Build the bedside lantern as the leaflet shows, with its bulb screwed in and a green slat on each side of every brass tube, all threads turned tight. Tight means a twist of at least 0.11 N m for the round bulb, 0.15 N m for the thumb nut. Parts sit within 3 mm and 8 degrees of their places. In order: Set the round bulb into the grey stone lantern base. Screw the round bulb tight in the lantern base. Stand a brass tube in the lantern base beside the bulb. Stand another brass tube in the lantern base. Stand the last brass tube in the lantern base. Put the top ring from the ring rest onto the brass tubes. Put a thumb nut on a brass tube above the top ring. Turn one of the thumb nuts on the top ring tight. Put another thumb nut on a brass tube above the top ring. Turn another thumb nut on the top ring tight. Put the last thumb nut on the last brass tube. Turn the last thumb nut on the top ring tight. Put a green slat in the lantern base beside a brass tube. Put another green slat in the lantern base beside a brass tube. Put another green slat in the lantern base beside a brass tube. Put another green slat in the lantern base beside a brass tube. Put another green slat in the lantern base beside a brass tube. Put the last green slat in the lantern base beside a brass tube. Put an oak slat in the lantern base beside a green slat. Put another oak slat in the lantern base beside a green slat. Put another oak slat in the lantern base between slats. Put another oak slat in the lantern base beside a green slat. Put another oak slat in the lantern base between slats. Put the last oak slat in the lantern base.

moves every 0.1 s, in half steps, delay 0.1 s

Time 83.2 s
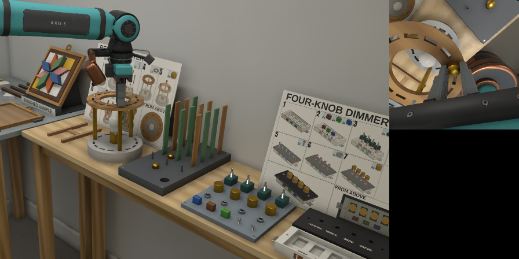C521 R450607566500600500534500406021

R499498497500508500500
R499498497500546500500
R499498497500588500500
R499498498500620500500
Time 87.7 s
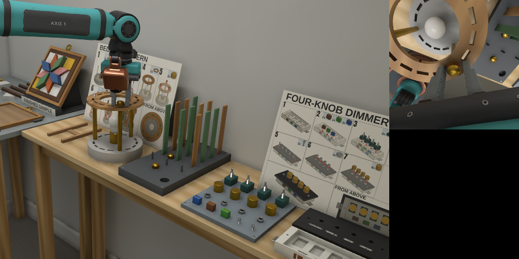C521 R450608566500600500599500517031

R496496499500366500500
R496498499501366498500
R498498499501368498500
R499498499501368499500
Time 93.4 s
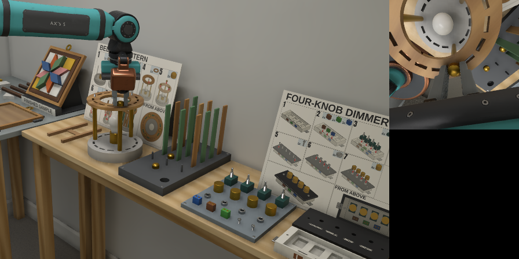C521 R450608566500600500600500494021

R498498496500626500500
R497498497500588500500
R498498496
R498498497498514501500
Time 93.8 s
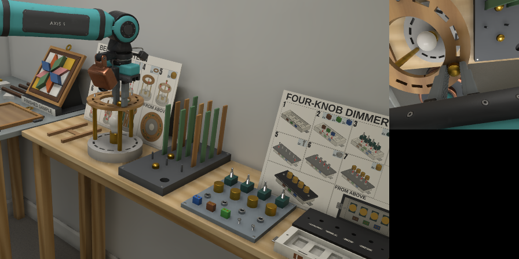C521 R450608566500600500581500441021

hold
hold
R498498497500498500500
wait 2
R498498497500498500510
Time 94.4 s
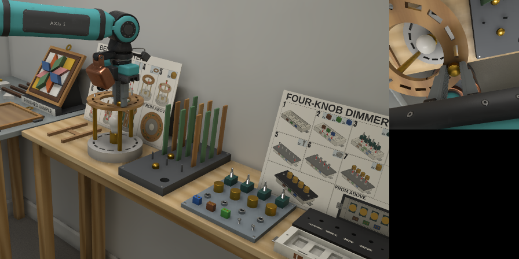C521 R450608566500600500579500438021

hold
hold
hold
R497498500500492500500
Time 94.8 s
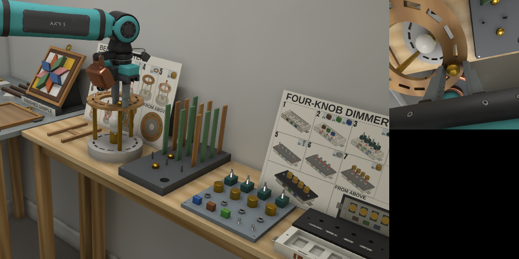C521 R450608566500600500579500439031

R497498500500454500500
R497496500500412500500
R497496499500382500500
R497496499500370500500
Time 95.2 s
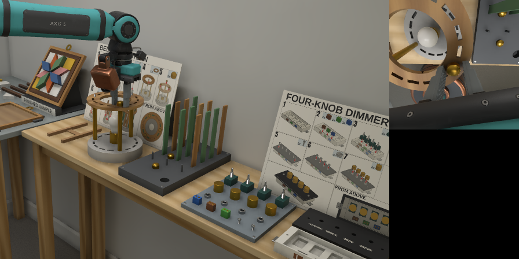C521 R450608566500600500597500477031

R498498499500368498500
R498498500500366498500
R498498500500366498500
R498498499500366500500
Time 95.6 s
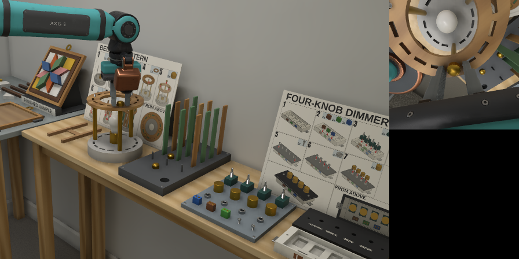C521 R450608566500600500583500555031

R497498498500368500500
R496496499500368500500
R497496499500368500500
R497496499500368500500
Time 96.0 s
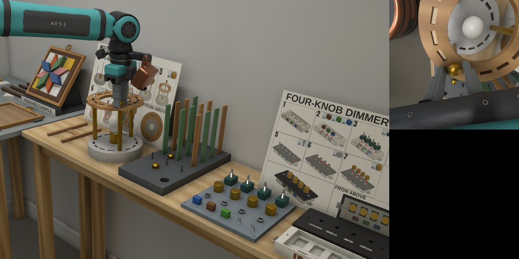C521 R450608566500600500517500599031

R498498500502368500500
R496498500502366500500
R496498499500366500500
R496496498500366500500
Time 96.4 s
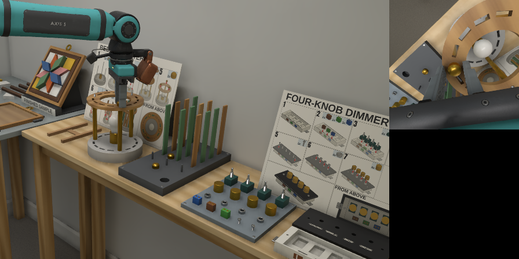C521 R450608566500600500440500580031

R498496499500368500500
R499496498502368499500
R497498499502368499500
R497498499500368500500
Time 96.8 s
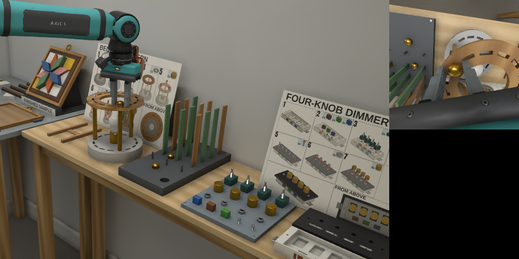C521 R450608566500600500401500511031

R498498498500366500500
R498498500500366500500
R498498499500366500500
R498496499500368500500
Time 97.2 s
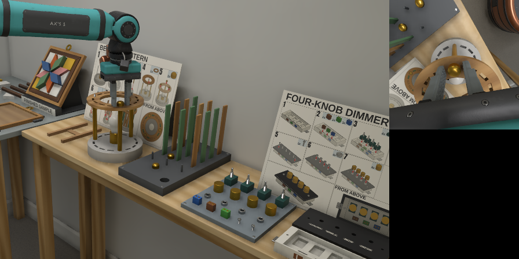C521 R450608566500600500424500435031

R497498500499368502500
R497498500498368501500
R497498499500368500500
R498496499500374500500
